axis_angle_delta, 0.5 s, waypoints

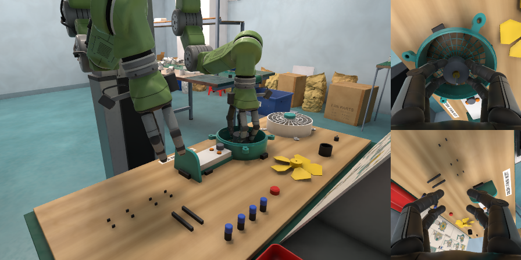R 482 -219 142, 13 22 -97, -87 49 0, 43, tips 18 -30 147, 18 29 146, -18 29 146, -18 -30 146. L 427 87 58, 0 -1 -100, 91 -43 0, 31, tips 19 24 146, 18 -23 146, -18 -24 146, -18 24 146. Base. Camera 853 -475 351, -70 61 -37, 67 75 -2

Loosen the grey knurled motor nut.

right position: 0.0 0.0 0.0; gripper: 4.4; thumb: 0.0 0.0 0.0; index: 0.0 0.1 0.0; middle: 0.0 0.1 0.0; ring: 0.0 -0.1 0.0
left position: 0.1 0.0 0.1; rotation: 0.01 0.01 1.00 67.4; gripper: 1.6; thumb: -0.1 -2.1 -0.8; index: 0.0 3.2 -1.4; middle: 0.0 3.1 -1.3; ring: 0.0 -3.0 -1.2
base: 0.0 0.0 0.0
